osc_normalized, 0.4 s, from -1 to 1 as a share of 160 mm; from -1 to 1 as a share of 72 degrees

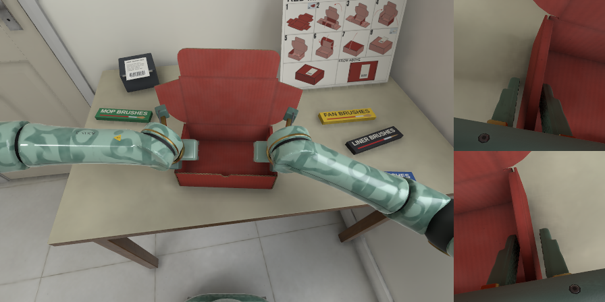R 503 -120 40, 54 -2 -84, -3 -100 0, 26. L 510 121 40, 54 -3 -84, -4 -100 2, 25. Base. Head 0 55. Camera 158 0 544, 57 0 -82, 0 -100 0

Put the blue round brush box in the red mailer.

[-0.010, 0.000, 0.002, 0.000, 0.000, 0.000, 0.52, -0.004, 0.000, -0.005, 0.000, 0.000, 0.000, 0.54, 0.000, 0.000, 0.000, 0.000, 0.000]
